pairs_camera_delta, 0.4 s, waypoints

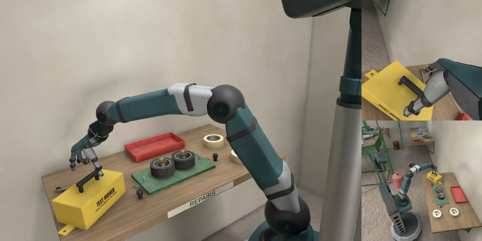R -319 169 904, 4 95 32, -93 -8 37, 70, tips 15 -11 123, 16 105 123, 6 42 78. Base. Camera 1434, -7 -94 -34

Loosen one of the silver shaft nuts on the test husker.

position x=+7 y=-5 z=+3 rotation rx=+0.0 ry=+0.5 rz=+0.2 grip=-22 thumb thumb_x=-1 thumb_y=+17 thumb_z=+2 index index_x=-1 index_y=-19 index_z=+2 middle middle_x=+0 middle_y=+1 middle_z=-3 | base forward=+0 left=+0 turn_left=+0.0
